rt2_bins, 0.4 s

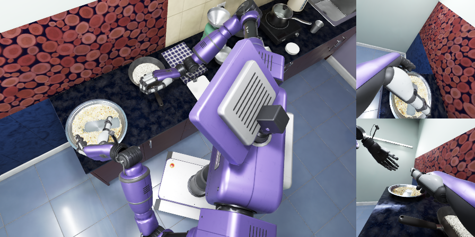R 525 -374 130, 27 66 -70, 84 19 51, 0, tips 113 167 139, 40 140 183, 9 148 195, -23 137 185, -55 121 159. L 753 -3 316, 47 -75 -46, -70 -64 33, 168, tips 26 19 216, 37 -182 218, 7 -183 219, -22 -184 213, -49 -181 180. Camera 319 353 1549, 1 -40 -92, -97 -22 9

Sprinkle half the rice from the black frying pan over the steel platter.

0 126 135 124 125 122 136 255 128 128 128 128 128 128 128 128 128 128 128 128 128 128 128 128 128 128 128 128 128 0 128 128 128 128 128 128 128 128 128 128 128 128 128 128 128
